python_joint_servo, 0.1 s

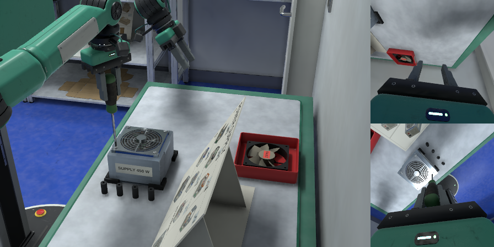R joints 92 49 -79 126 -83 99 111, 451 -185 266, 1 0 -100, -54 -84 -1, 29. L joints 93 51 -98 128 53 -75 79, 563 183 202, 57 -5 -82, 8 100 0, 50. Torso joints 681. Base. Camera 859 -1146 795, -19 84 -52, 98 22 0
right.servo_j([1.600, 0.851, -1.376, 2.195, -1.441, 1.729, 1.929])
right.gripper.move(0.029)
left.servo_j([1.622, 0.886, -1.711, 2.230, 0.933, -1.312, 1.375])
left.gripper.move(0.050)
torso.move(0.681)
base.move(0.000, 0.000, 0.000)

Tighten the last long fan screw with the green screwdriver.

right.servo_j([1.578, 0.850, -1.349, 2.201, -1.449, 1.746, 1.472])
right.gripper.move(0.000)
